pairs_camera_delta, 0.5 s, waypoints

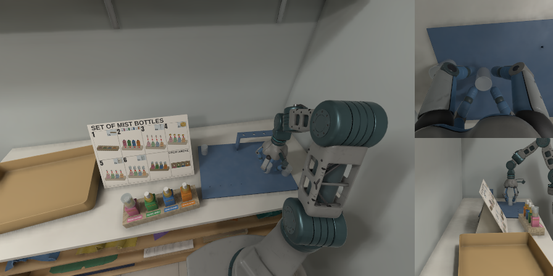R 295 129 813, 0 72 70, -74 -47 49, 50, tips 0 -34 158, 34 0 158, 0 34 157, -34 0 157. Base. Camera 717, 0 -72 -70

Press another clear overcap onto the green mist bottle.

position x=+0 y=+0 z=+0 grip=-33 thumb thumb_x=+0 thumb_y=+12 thumb_z=+0 index index_x=-10 index_y=+0 index_z=+0 middle middle_x=+0 middle_y=-15 middle_z=+0 ring ring_x=+14 ring_y=+0 ring_z=+0 | base forward=+0 left=+0 turn_left=+0.0
